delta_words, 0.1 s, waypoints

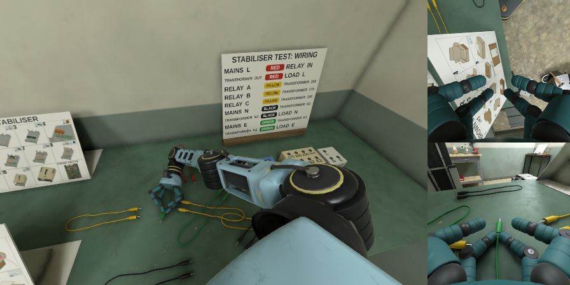R -186 600 266, -14 29 -95, -99 0 15, 33, tips 19 -24 109, 19 24 109, -19 7 129, -19 -10 130. L -522 296 -37, 0 100 0, -3 0 -100, 32, tips 19 24 109, 19 -24 109, -19 -17 131, -19 16 131. Base. Head -46 44. Camera 627, 0 69 72, 100 0 0

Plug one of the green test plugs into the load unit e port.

R up 40 away 10t500501501i500500500m500486492r500512494 L away 1 open 1t500500500i500500500r500500500 B500499500 E501500
